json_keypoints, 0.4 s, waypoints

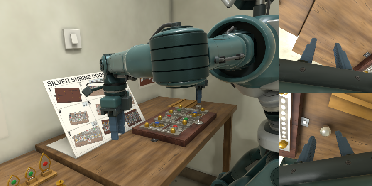R 340 -261 66, 0 0 -100, 50 -86 0, 46. L 330 410 113, 0 0 -100, 34 -94 0, 40. Base. Camera -88 834 359, 60 -77 -21, -80 -60 -5
{"right": {"points": [340.3, -261.4, 186.4, 323.6, -232.6, 66.4, 356.7, -289.6, 66.3]}, "left": {"points": [330.4, 410.6, 233.1, 340.8, 382.1, 113.2, 320.0, 438.7, 113.1]}, "base": [0.0, 0.0, 0.000]}

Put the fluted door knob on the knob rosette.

{"right": {"points": [340.2, -260.4, 142.0, 323.8, -232.6, 21.8, 357.2, -289.4, 22.2]}, "base": [-0.2, 0.1, 0.000]}
